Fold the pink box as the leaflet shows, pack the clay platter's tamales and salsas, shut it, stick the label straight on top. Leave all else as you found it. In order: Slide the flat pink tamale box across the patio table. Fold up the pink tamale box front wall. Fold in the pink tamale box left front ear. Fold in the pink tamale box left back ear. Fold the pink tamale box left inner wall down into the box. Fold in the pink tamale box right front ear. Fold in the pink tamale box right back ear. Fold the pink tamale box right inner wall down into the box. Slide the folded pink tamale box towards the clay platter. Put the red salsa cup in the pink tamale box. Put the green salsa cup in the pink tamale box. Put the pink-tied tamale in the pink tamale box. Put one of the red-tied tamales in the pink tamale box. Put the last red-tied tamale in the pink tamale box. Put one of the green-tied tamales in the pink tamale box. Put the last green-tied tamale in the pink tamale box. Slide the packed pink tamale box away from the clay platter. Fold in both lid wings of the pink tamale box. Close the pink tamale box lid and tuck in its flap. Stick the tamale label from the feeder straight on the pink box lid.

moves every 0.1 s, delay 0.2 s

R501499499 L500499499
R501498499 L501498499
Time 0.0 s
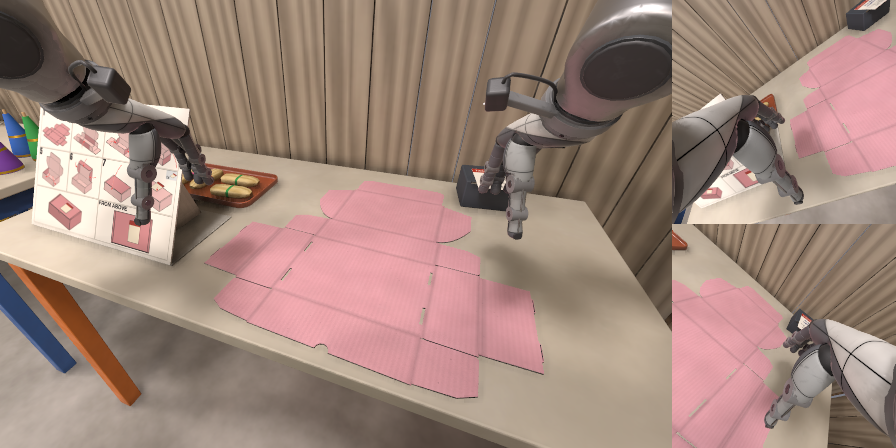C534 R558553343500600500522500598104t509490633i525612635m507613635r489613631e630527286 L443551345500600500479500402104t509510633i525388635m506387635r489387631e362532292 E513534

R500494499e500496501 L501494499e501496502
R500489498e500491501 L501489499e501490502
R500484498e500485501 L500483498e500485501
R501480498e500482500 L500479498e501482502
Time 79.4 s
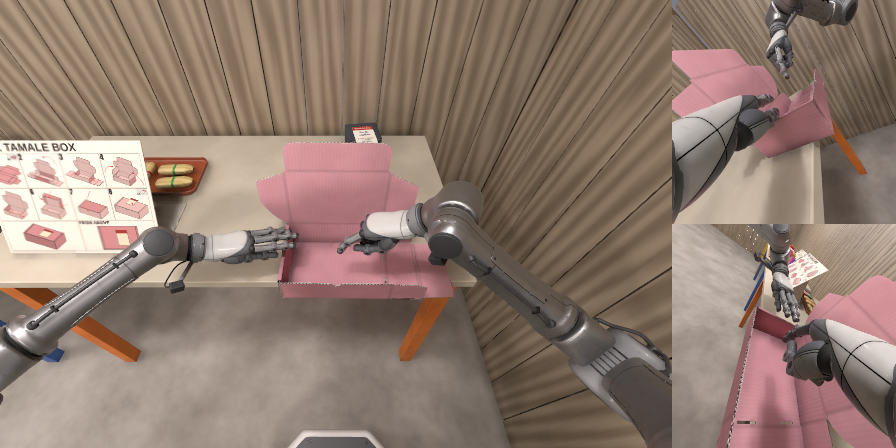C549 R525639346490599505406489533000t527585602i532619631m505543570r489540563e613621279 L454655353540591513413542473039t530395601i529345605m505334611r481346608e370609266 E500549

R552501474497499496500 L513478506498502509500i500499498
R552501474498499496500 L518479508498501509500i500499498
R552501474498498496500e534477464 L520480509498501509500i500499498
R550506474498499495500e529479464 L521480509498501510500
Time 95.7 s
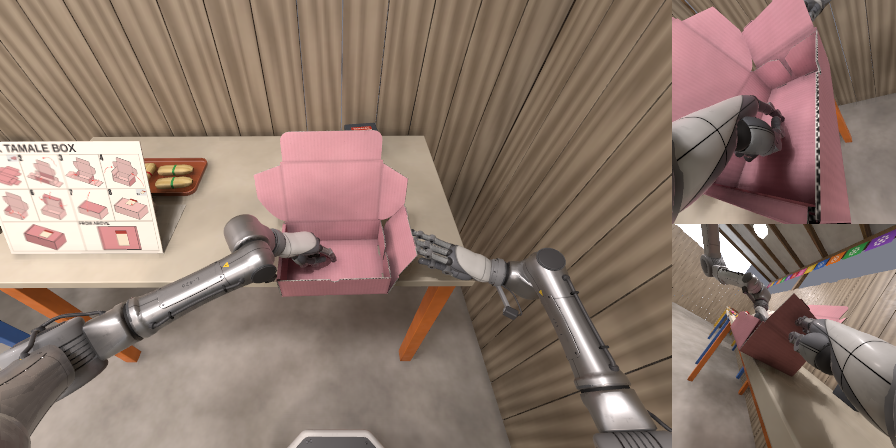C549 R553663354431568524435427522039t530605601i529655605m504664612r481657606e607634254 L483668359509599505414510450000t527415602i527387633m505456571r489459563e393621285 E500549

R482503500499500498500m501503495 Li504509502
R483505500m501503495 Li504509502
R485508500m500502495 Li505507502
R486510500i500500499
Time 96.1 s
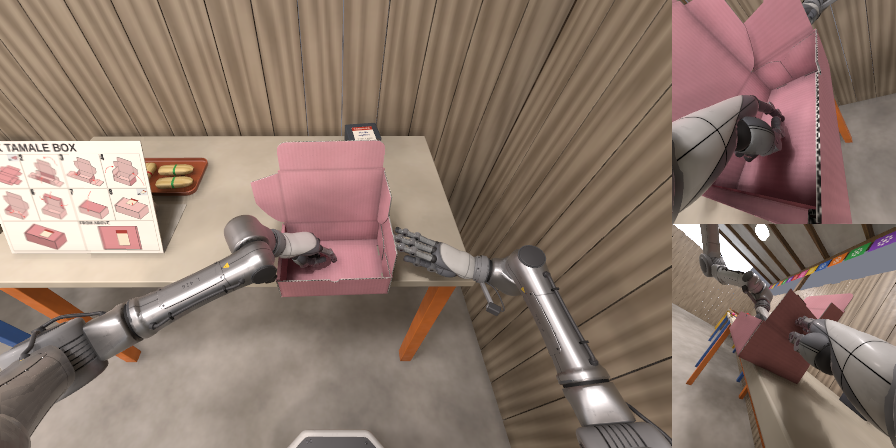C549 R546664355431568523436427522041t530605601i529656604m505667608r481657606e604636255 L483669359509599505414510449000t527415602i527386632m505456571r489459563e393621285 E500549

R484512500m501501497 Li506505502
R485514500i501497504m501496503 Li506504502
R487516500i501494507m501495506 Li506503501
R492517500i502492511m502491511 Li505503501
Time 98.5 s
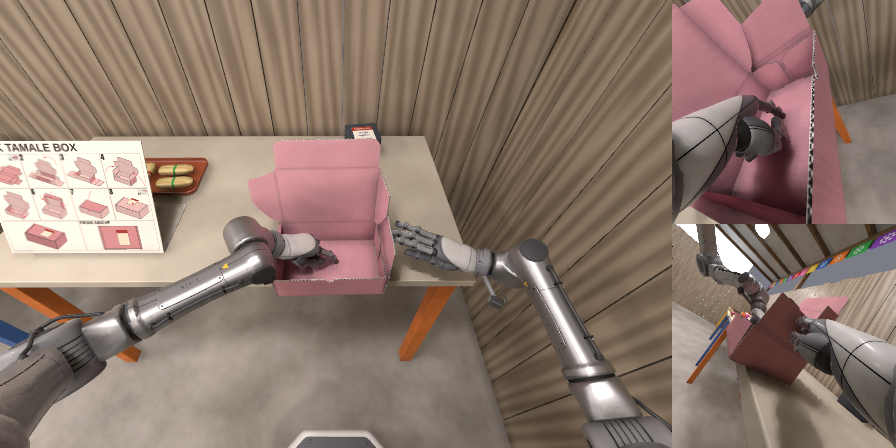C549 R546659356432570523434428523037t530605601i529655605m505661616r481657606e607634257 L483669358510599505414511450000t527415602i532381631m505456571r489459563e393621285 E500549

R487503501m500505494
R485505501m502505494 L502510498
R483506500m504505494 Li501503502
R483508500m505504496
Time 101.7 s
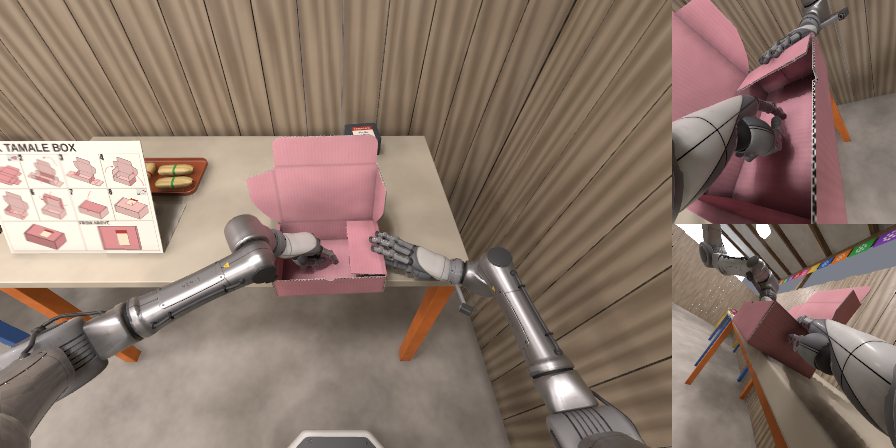C549 R536671358431568523435427522041t530603603i530655604m505664611r481657605e597638260 L483666357507600504414508450000t527415602i533391634m505456571r489459563e392620285 E500549

Rt501504495i498491509 L497450496502511495500i498490497
Ri498491509m500502499 L503452496503513492500i498490497
L521467496503514491500e501488514
R500504499 L536485496502514491500
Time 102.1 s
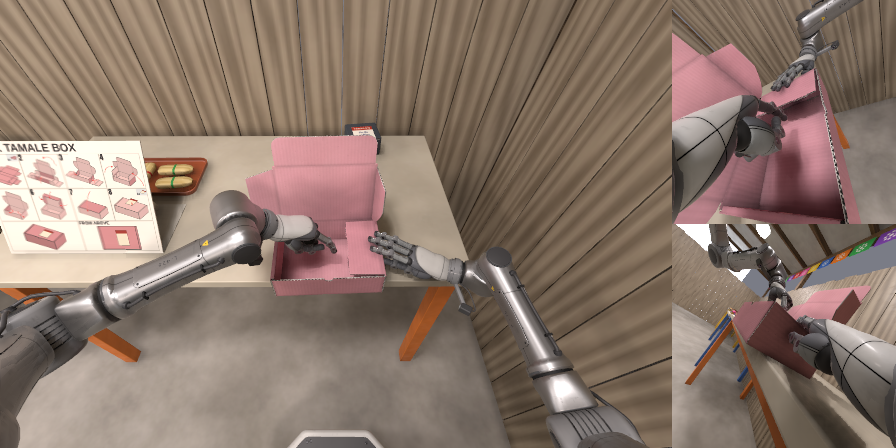C549 R536671358431568523435427522039t530605601i529654605m505666610r481656605e597638260 L483647356514599506408516463000t527415602i532384632m505456571r489459563e385610290 E500549

R501504499i499491509 L536504497501511493500
Rr501500501 L524515498501506496500
R501504499t500500501 L511521498501503498500
Rt500498502 L503522499
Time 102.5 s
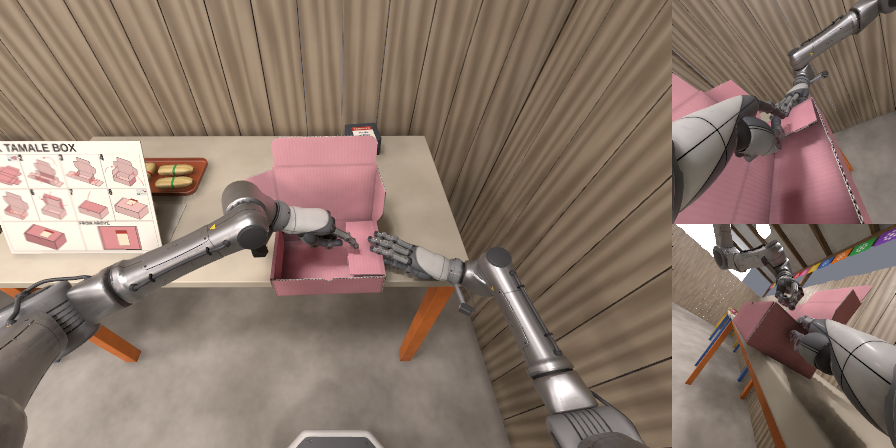C549 R536671358431568523435427522037t531607598i529654605m505666610r481657605e597638260 L496646355524597506406525478000t527415602i531382631m505456571r489459563e392612295 E500549

R501504499t499498502r500500499 L501522499500500499500
Rt500501498i499492509r499501498 L501523499
R502504499t500500501i499492509r499501499 L502523500
Rt501502498i499493508 L503521500
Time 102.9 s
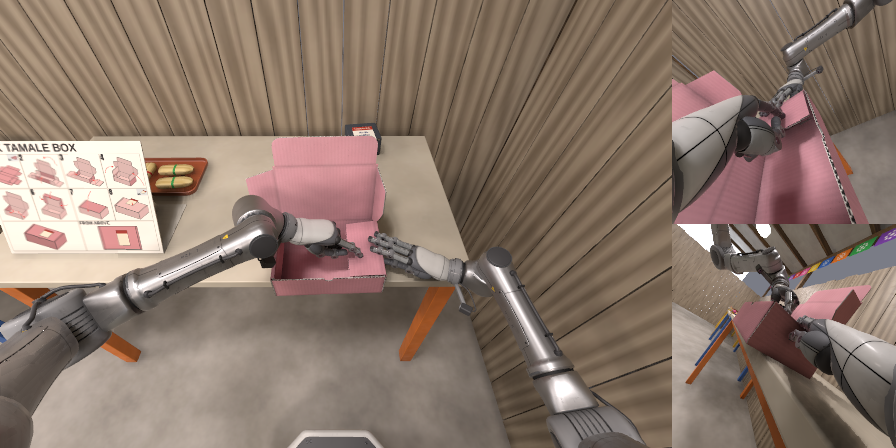C549 R536671358431569523435427522038t531605600i528653606m505666610r481656606e598638260 L498656355526597506406526479000t527415602i531381631m505456571r489459563e394615293 E500549

Rt500499502i499493507r500501498 L503513500
Ri499493507r500502497 L501506499i499504502
Li499505502
Rr500500499
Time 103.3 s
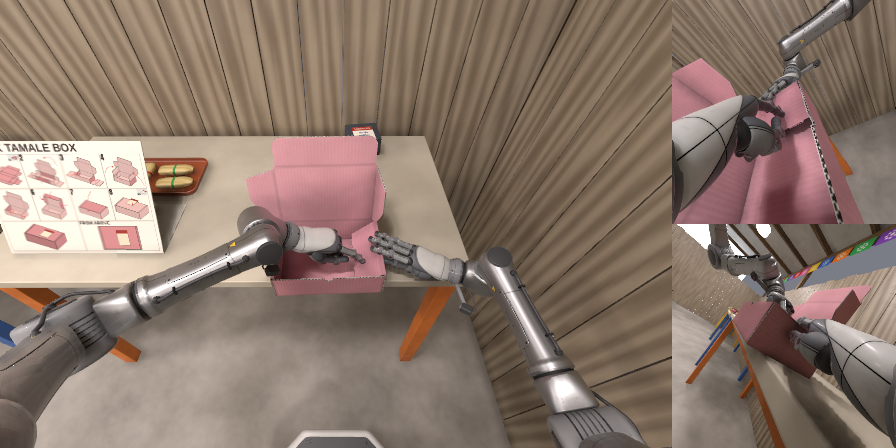C549 R537671358431569523435427522039t531605601i528654606m505666610r481656606e598638260 L499661356526596506406527479000t527415602i532378630m505456571r489459563e396617292 E500549

L501502500
R500502499i500494506r501496504 L503508501i499504501
R498501499i500495506r500500498 L505513501
R497499499499500498500i500496505r500501497 L506515501
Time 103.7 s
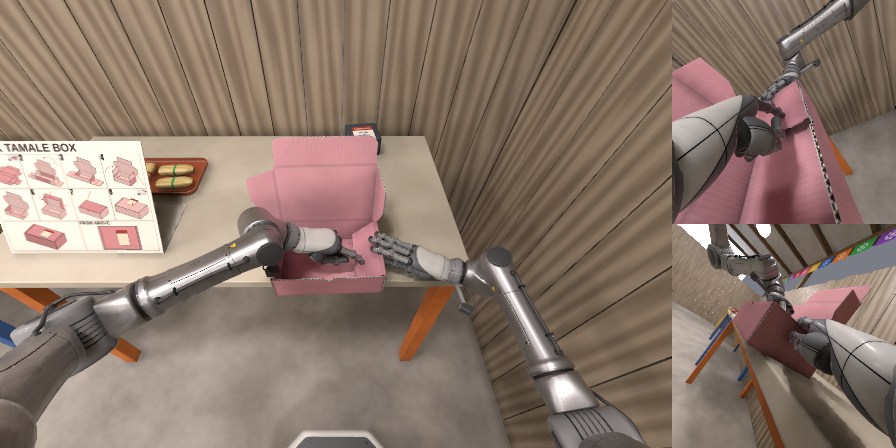C549 R537671358431569523435427522039t530605601i528653607m505666610r481655607e598638260 L499662356526596506406527479000t527415602i531381631m505456571r489459563e397617292 E500549

R497498498r500502496 L506513500500501501500i500502501
R496498499i500497503r500502495 L507511500
R496497499500500498500r500500499 L507509500
R496498499500500498500i500499501r500501498 L509505499i500498499
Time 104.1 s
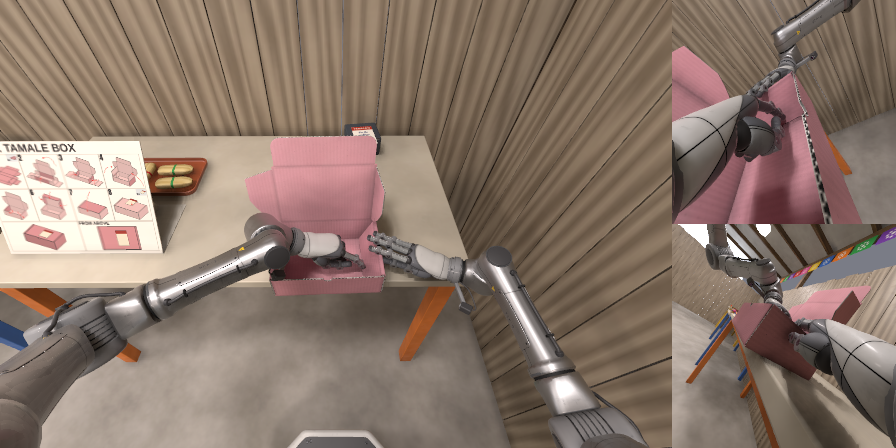C549 R535670358432569523434428523039t530604602i529652609m505666610r481656607e598638259 L501668356526596505406526479000t527415602i530385632m505456571r489459563e399619292 E500549

R497499498t500501498i500500499 L510500498
Rt501502497i500503497 L512499498i501496499
R496500499i500504495 L514499499
R495500499 L515500499i502488497
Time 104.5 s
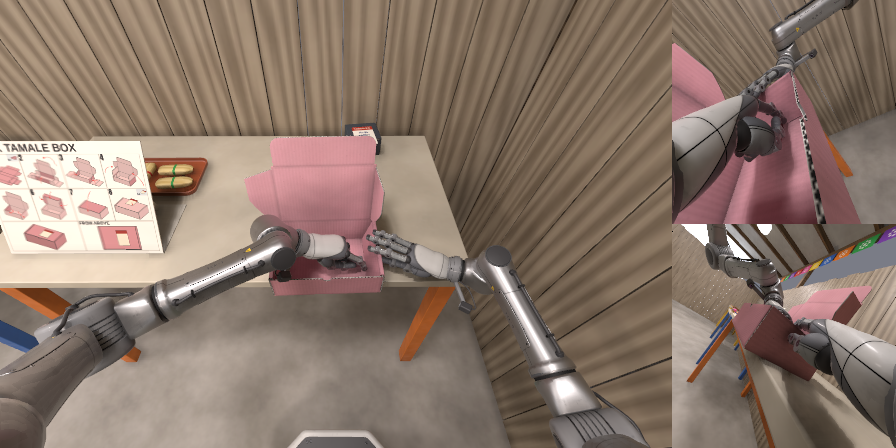C549 R536669358432570523434428523040t530602603i529651609m505666610r481657605e598638259 L505668356527596505406527479000t527415602i529396634m505456571r489459563e402620293 E500549

L516501499i502483496
R494500499i500501499 L516501498i503477495
R494500499500500497500 L515501498i504472494
R497500498498500493500 Li504470493
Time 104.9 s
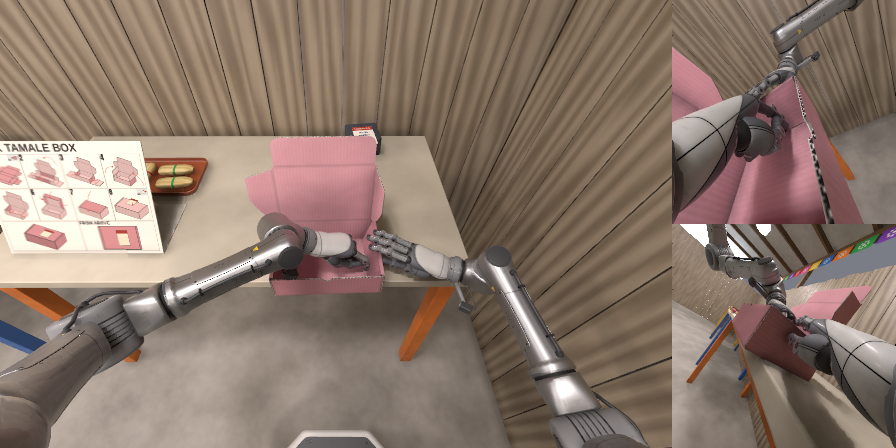C549 R536669358432569523434428523042t530602603i529655604m505666610r481657605e598638259 L509667356527596505406527479000t527415602i528403635m505456571r489459563e405620294 E500549

R500501497497500489500t501503496 L504501498i504474492
R502501496497500487500t500502498 L501499498i504473491
R503502496496500487500 L500499499i504473490
R504503496496500487500t500501499m500501498r500499501 L500498499i504473490
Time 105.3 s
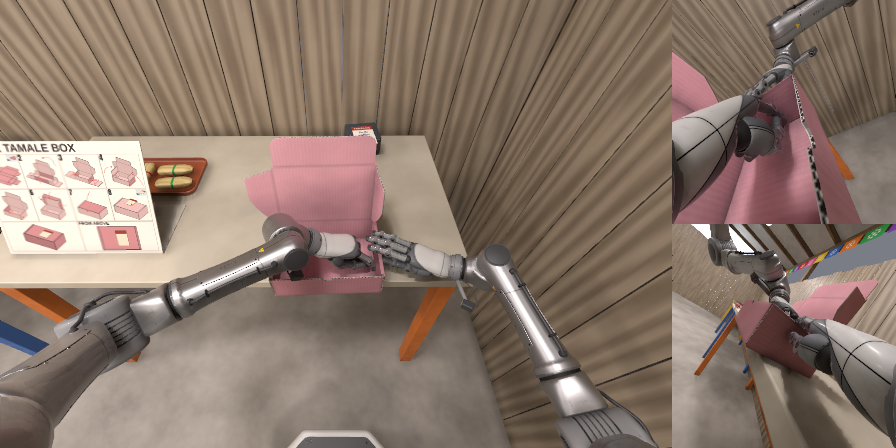C549 R537670357439576520428436525040t531605600i529656604m505666610r481657604e602636258 L510668356525597505406526479000t527415602i530393634m505456571r489459563e406621294 E500549

R504505496496500488500t501502498 L499497500i504473489
R501505497498500491500i500498503r500497503 L497497499i503474488
Rt500501499i500496504m500498503r500497504 L496496499i503475486
Rm500497503 L494495499i502476486
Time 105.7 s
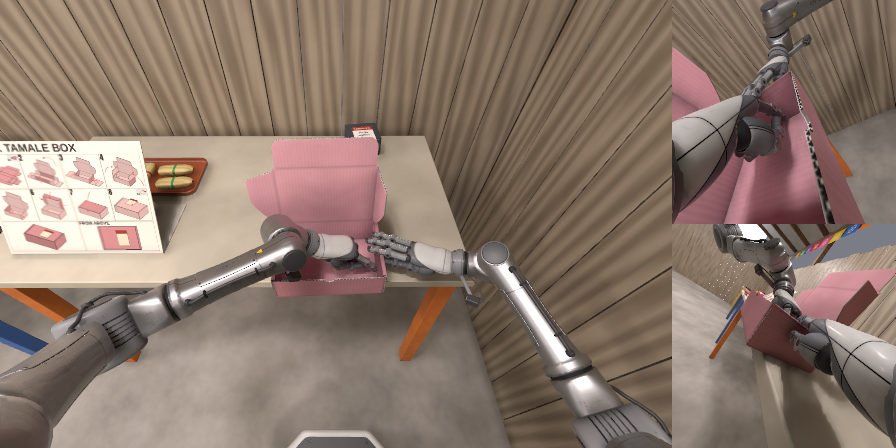C549 R540670356448584518421445527041t531606599i529658600m505668607r481660600e606634259 L508669356524597505405525480000t527415602i532383633m505456571r489459563e405621294 E500549

Ri501495506m500496504 L493495500i502478486
Rm500496504r500495506 L492494500i502481488
Rt500500501m500497504r500494507 L491493499i501486490
Ri501495506m500497504r500494508 L489492499i501491493
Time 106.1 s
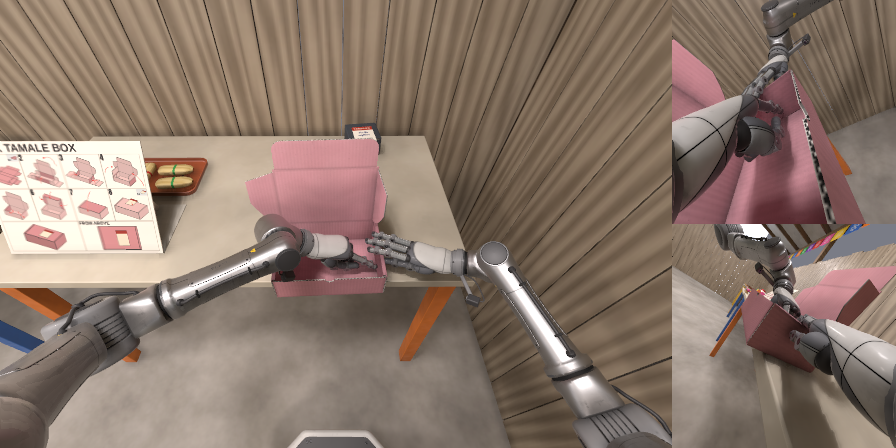C549 R540669356448584518421445527039t531606599i529657601m505666609r481660601e606634259 L505668356525597505405525480000t527415602i533367625m505456571r489459563e402620293 E500549

Ri501494507r500494508 L488493499i500494495
Rt500500501i501494507r500492509 L492495499i499504503
R500507498r500494507 Li498514509
R500507498i501495506r500494507 Li498516510
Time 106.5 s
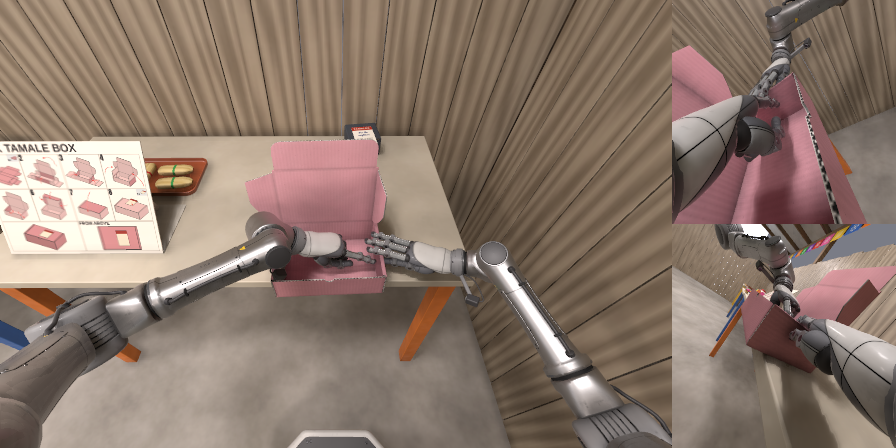C549 R539669357448584518421445527039t531605600i529656604m505665610r481659602e606634259 L501666356525597505406526479000t527415602i534359618m505456571r489459563e398618293 E500549

Rt500499501i501495506m500498502r500492509 Li499512507
Li499511505
Ri501494507
hold
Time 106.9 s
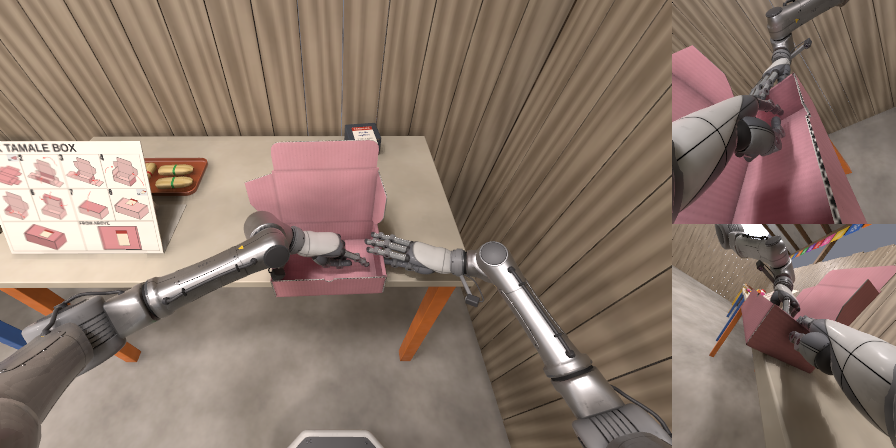C549 R539669356448584518421445527039t530605601i529656604m505664611r481658603e606634259 L501665356525597505406526479000t527415602i531379630m505456571r489459563e398618293 E500549

R500506498m500499502r501491509 L498498500
R500501498 L492489498500498502500
R500494498m500500501r501491509 L485479496500497503500
R501488498 L482470494499495503500
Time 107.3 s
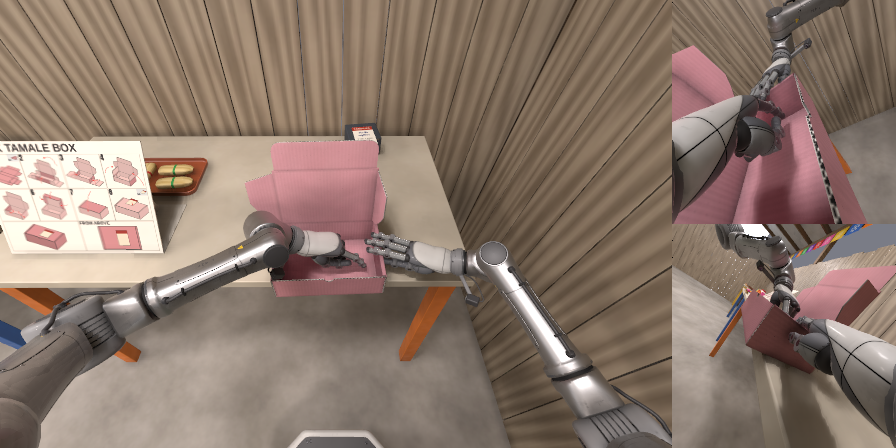C549 R539668356449584518420446527039t530604602i529654606m505664612r481655606e606634259 L499663355524597506406524478000t527415602i531381631m505456571r489459563e397617292 E500549

R503484496498500497500t500501499i501496504m500501499 L482465493499492503500
R510483492499502497500t500501498i500502497m500501498r500498503 L488460489499486502500
R518484488499504498500t500501499i499505495r499504496 L495459487500481501500e500514483
R525487484499506499500i499505494m500500499r499506493 L502468486501477500500
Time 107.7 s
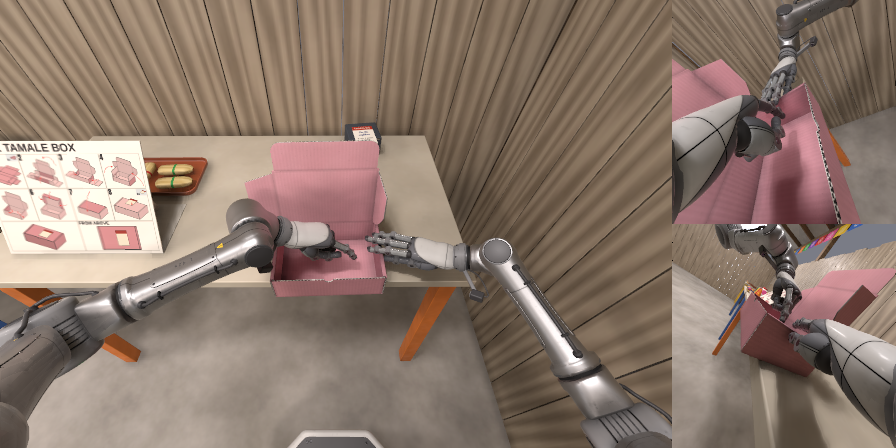C549 R541663354452586517419449529036t530605601i530650610m505665612r482649613e610632257 L493650352520598507408521467000t527415602i531381631m505456571r489459563e391615288 E500549

R528489483499506498500m500499500r500506494 L507481487502474499500
R528490483499506498500m500499500r500504496 L510491488502473499500
R528490483499506498500i500499500m500504494 L511496489502473499500
R528491483499507498500i500499500 L513499489502473499500
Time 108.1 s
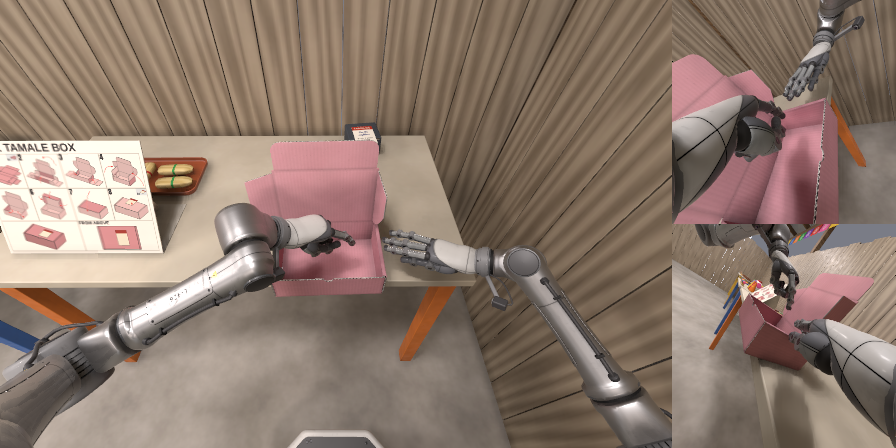C549 R552658349456587520420451536035t530605601i529652608m505660617r481657605e617630248 L494640348517597515426523437000t527415602i531381631m505456571r489459563e399628279 E500549

R527490483499507498500i500504495 L514500489503473499500
R527490483499506498500 L514501489503473500500
R527490482499506498500 L513502489503473500500
R527491482499506498500i501503496 L513502489502473500500e543512487
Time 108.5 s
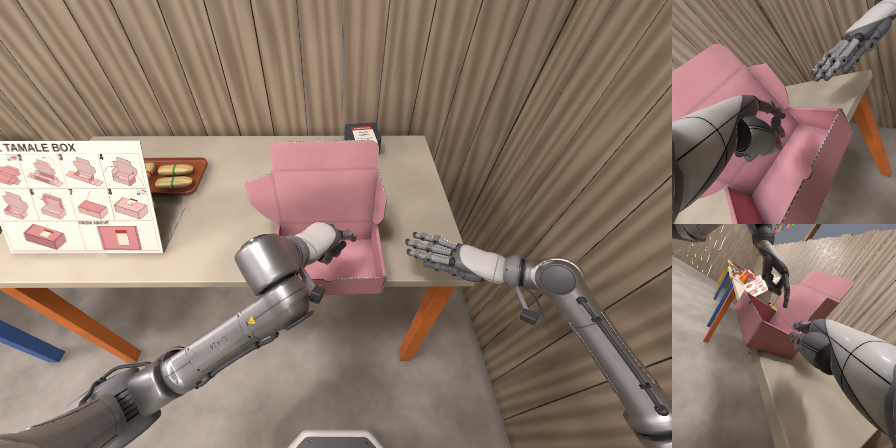C549 R565654341461589523423454545036t531605601i528652608m505662615r481657605e622626237 L499640344511596525459527413000t527415602i531381631m505456571r489459563e418640268 E500549

R527490482499506499500i500499500m500499500 L514502488502473500500e532504502
R527490483499506498500m500503495 L514502489503473500500e531501507
R525491484499506498500i500504495 L513502490503475500500e536502501
R516494490 L509501493501484500500
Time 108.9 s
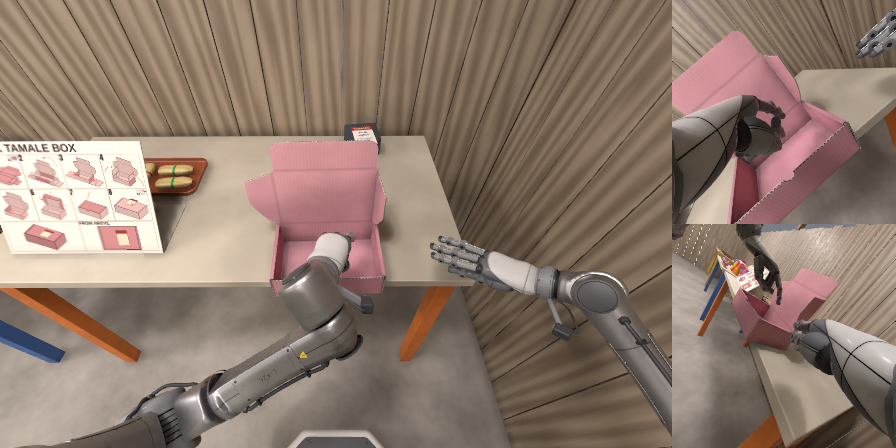C549 R576650335464590525426456552034t531605601i528649611m505660617r481657605e627621226 L503641341503595530491530405000t527415602i531381631m505456571r489459563e433644265 E500549

R505497495
L500500499
Ri500499500
Rm500499500
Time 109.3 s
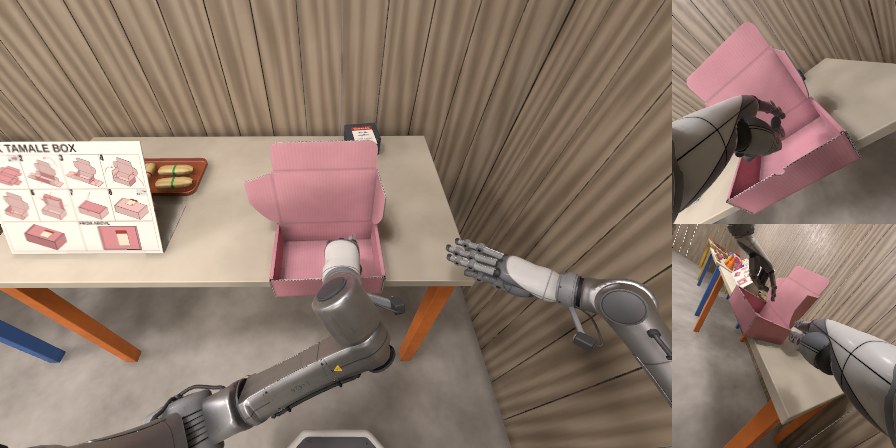C549 R580649333466590526428457554036t531605601i528652608m505662615r481657605e628619222 L505641340499595531505531405000t527415602i531381631m505456571r489459563e440644265 E500549

Ri501503496m500503495
hold
R500500499
L499499499
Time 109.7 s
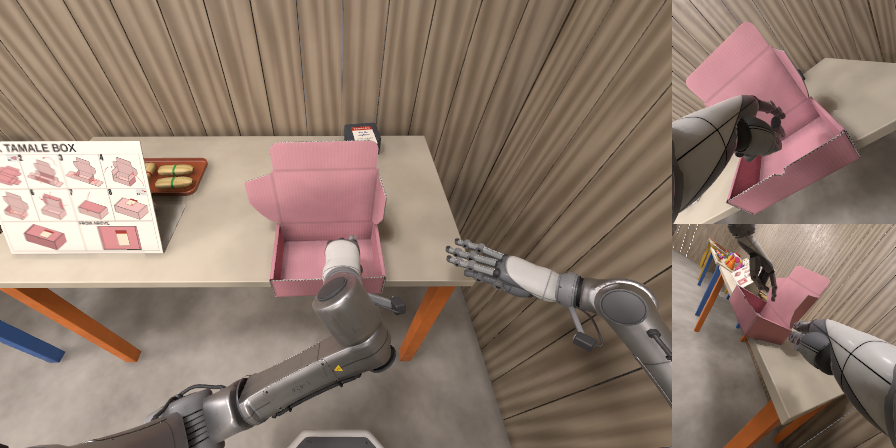C549 R580649333466590526428457554035t531605601i528651610m505661616r481657605e628619222 L506641340498595530504531405000t527415602i531381631m505456571r489459563e440644265 E500549

hold
hold
Rm500499500 Lt499502502
Rm500503495 Lt496514514i498502501m500502511r500502505
Lt489547532i496504503m500490542r500502529
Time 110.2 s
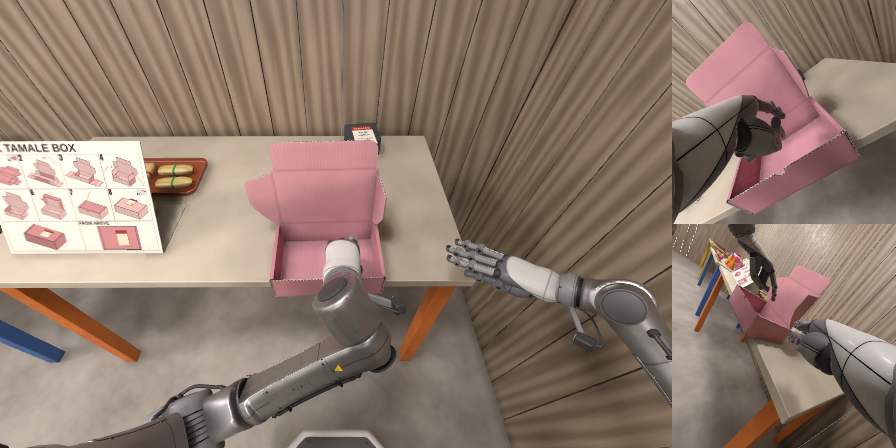C549 R580649333466590526428457554035t531605601i529652609m505661616r481657605e628619222 L506641340498595530504530405000t527415603i531381631m505456571r489459563e440644265 E500549

Lt485574531i495506504m501456561r499479558
Lt487572517i496506503m501432550r498441560
Lt492552500i498503501m501443522r499435537
Lt496527496r501455510
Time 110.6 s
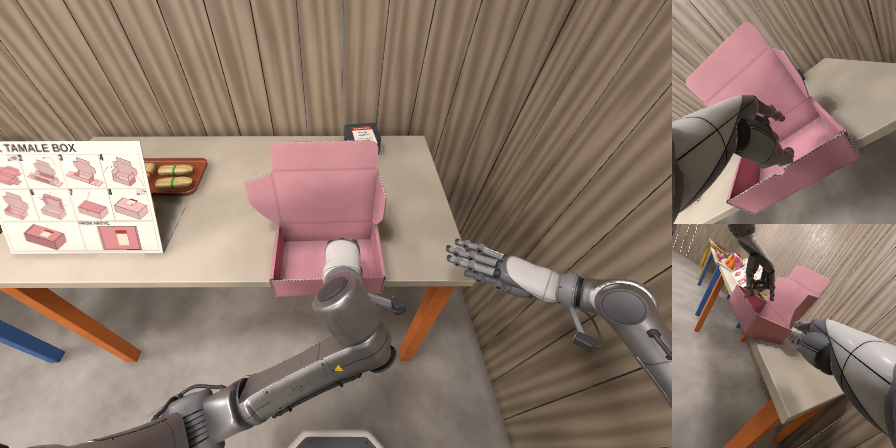C549 R580649333466590526428457554036t531605601i529652609m505662615r481657605e628619222 L506641340498595530504530405064t513483637i526387635m506418633r488440622e440644265 E500549

Rm500499500 Lm500490499r501481499
Rm500504495 Lr501487498
L499500499t500498500i500501500m500501500r500495499
L499501499t500495501m500503500
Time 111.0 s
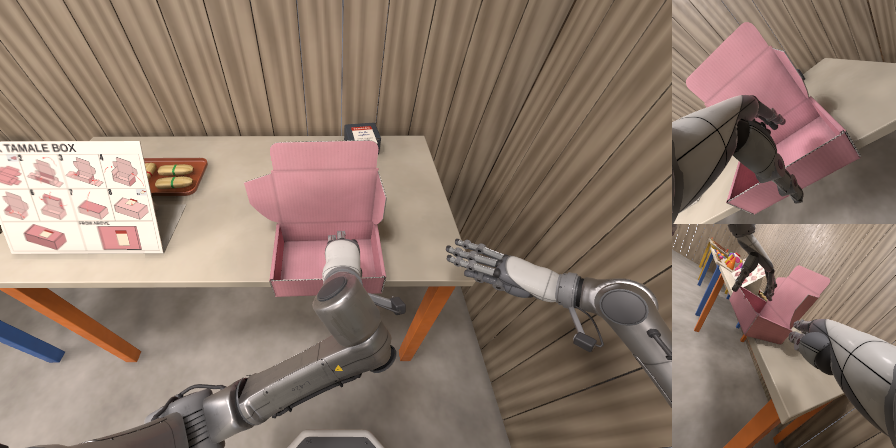C549 R580649333466590526428457554035t531605601i529652609m505661616r481657605e628619222 L506641340498595530504530405104t509509633i525391636m506388635r489390631e440644265 E500549

L499502499t500497500i500497499m500502500
Rm500499500 Lt501496500i500498498m500504500r500504500
L499501499t501496500i500501498m500505500r500505500
Rm500499500 L498502499t501495500i500505499m500505500r500505500
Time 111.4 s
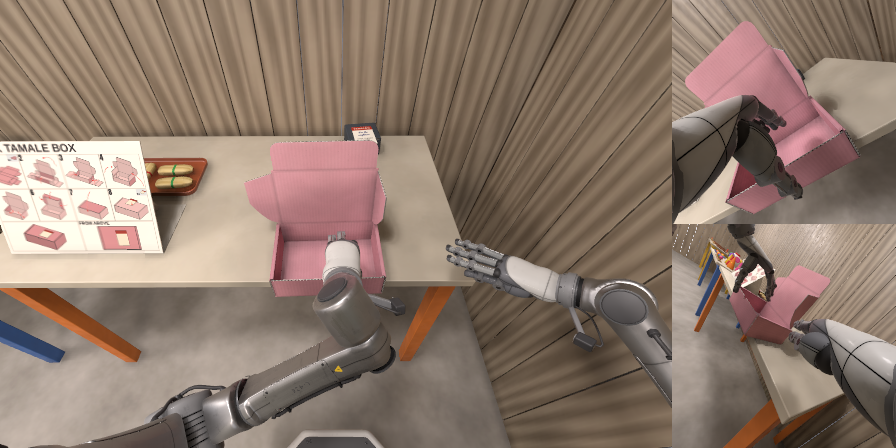C549 R580649333466590526428457554036t531605601i529652609m505662615r481657605e628619222 L506642340498595530504531405096t510505634i525394637m506391635r489391631e440644264 E500549

Rm500506493 L498502499t501495500i500505498m500505500r500505500
L498502498t501495500i500501499m500505500r500505500
L499502498t501495500i500503500m500505500r500505500
L499502499501501500500t501495500i500506500m500505500r500505500
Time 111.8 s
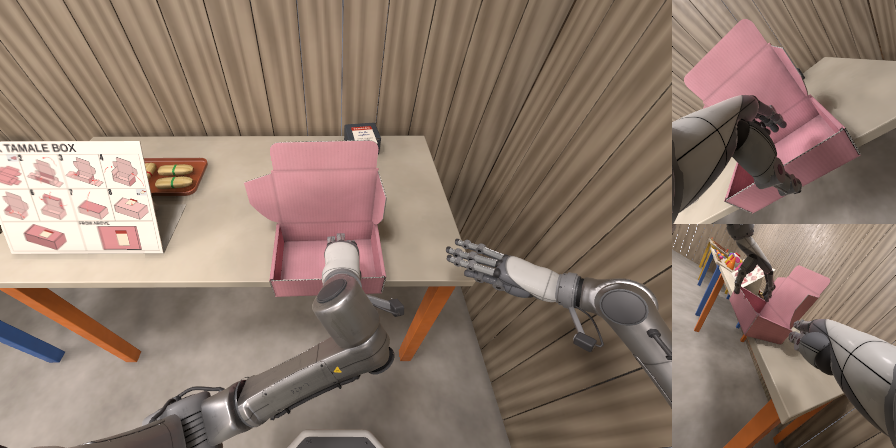C549 R580649333466590526428457554036t531605601i529652609m505662615r481657605e628619222 L505643339498595530504530405083t511498634i525399635m506398635r489398631e439645264 E500549

Rm500499500 L499503499t501495500m500505500r500505500
L499506499t501495500i500505500m500505500r500505500
Rm500499500 L499509499t501495500i500506500m500505500r500505500
Rm500506493 L499510499t501495500m500505500r500505500
